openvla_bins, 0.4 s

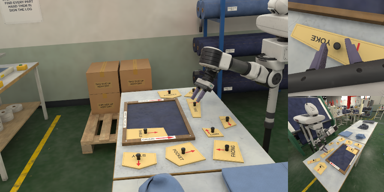R 307 17 1555, -52 85 2, -46 -30 84, 40. Base. Camera 647, -7 -93 -36

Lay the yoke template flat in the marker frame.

125 147 133 128 129 128 0 128 128 128
